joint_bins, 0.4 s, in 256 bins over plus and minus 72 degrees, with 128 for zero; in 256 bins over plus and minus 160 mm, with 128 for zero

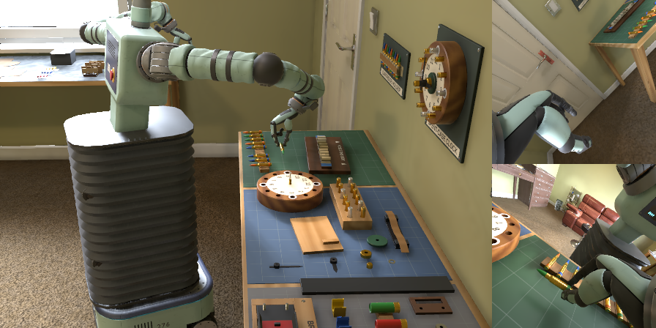R joints 85 63 -93 87 -101 118 20, 416 -305 65, -9 -24 -97, -94 33 0, 2, tips 13 29 105, 14 49 106, 5 37 58. L joints -41 70 60 134 116 -80 21, 301 420 202, 0 1 -100, -94 34 0, 26, tips 13 -12 104, 13 -66 105, 5 -36 62. Torso joints 224. Base. Camera -285 -1783 753, 33 84 -42, 93 -37 -1

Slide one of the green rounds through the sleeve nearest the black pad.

142 125 109 138 106 130 87 0 128 128 128 128 128 128 128 128 128 128 128 128 128 128 128 128 85 128 128 128 128 128 128 128 128 128 128 128 128 128
